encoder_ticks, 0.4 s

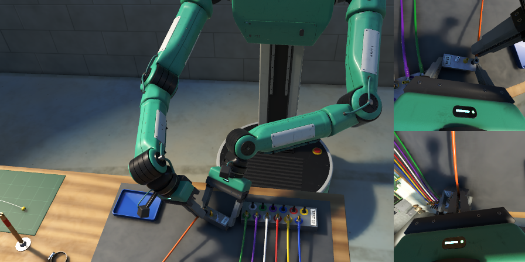R joints 63 16 -40 47 -106 89 -144, 781 -147 902, -3 54 -84, -33 -80 -50, 5. L joints 59 3 -68 69 -152 63 41, 759 -101 874, 61 -23 -76, -36 -93 0, 80. Torso joints 655. Camera 1364 71 1812, -68 -23 -70, -23 97 -9
2759,2225,1590,2579,841,3061,412,5,2719,2081,1276,2827,316,2764,2520,80,655

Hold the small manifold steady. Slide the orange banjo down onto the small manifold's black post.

2747,2215,1611,2567,817,3060,398,0,2718,2081,1276,2826,315,2762,2521,72,656
